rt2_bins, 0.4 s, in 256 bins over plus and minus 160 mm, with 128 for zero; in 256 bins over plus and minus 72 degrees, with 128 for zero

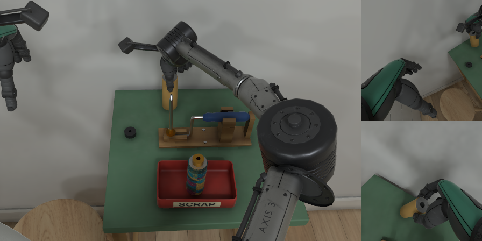R 710 -273 94, 0 -1 -100, 99 -14 0, 32, tips 15 23 124, 24 71 126, 7 69 125, -10 40 63, -21 39 57. L 522 7 295, 0 0 -100, -100 0 0, 96, tips 15 12 123, 21 -106 124, 4 -106 125, -13 -107 122, -28 -104 102. Base. Camera 47 -195 708, 65 -11 -75, -13 -99 3

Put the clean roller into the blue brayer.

0 108 129 173 128 128 128 209 128 128 128 128 127 128 128 128 128 128 128 126 128 128 126 128 128 128 128 128 128 0 128 128 128 128 128 128 128 128 128 128 128 128 128 128 128 128 128 128
